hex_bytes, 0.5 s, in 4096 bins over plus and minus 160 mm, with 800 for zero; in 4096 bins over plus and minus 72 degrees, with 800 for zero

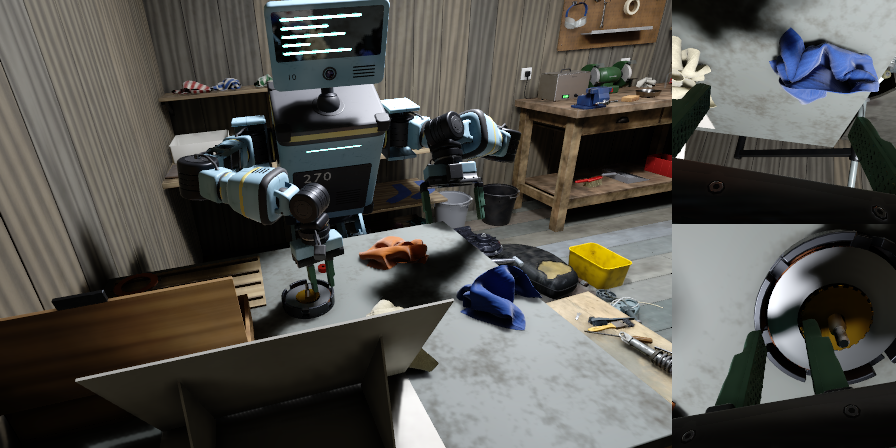R -67 516 794, 5 100 2, -92 5 -39, 30. L 249 385 840, 3 85 -52, 100 1 7, 110. Base. Camera 558, -3 42 91, 100 7 0

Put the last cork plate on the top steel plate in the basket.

8007EC69B800800800B92800800800800800800000800800800
